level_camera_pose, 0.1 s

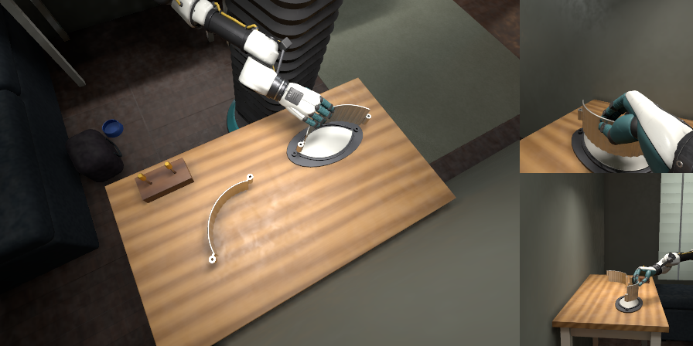R 208 585 416, 76 65 5, 47 -49 -73, 0, tips 18 43 123, 21 57 125, 5 51 125, -12 50 122, -27 62 108. Base. Camera 693, 3 93 36, 100 -3 0
R552646354576565505547451427000t500500500i500500500m500500500r500500500l500500500 B500500500

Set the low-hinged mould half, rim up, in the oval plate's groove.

R551649355576565505547450427000t496533480i498475487m500489493l501500500
